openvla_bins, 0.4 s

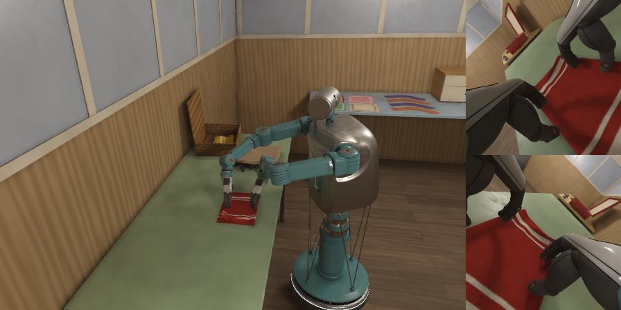R -19 252 1827, 5 90 42, -13 43 -89, 52, tips 15 13 125, 21 80 125, 4 81 125. L 121 252 1799, 0 90 44, 40 -40 83, 52, tips 15 -13 124, 21 -80 125, 4 -80 125. Base. Camera 1040, -3 -90 -43

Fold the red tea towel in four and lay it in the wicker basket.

118 131 132 128 128 128 139 128 128 128 128 128 128 128 128 128 121 135 132 128 128 128 137 128 128 128 128 128 128 128 128 128 128 128 128
